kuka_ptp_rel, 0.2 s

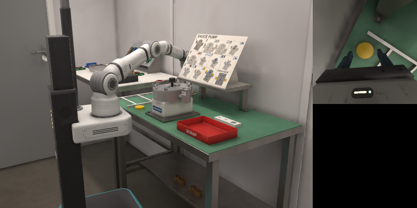R joints -29 65 43 -8 70 77, 732 336 40, 10 -10 -99, -72 -70 0, 71. Torso joints 420. Base. Camera -307 -1525 529, 38 89 -27, 92 -40 -2

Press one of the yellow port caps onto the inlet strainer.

PTP_REL {A1 0.08, A2 0.96, A3 0.25, A4 -0.06, A5 -1.22, A6 0.11}
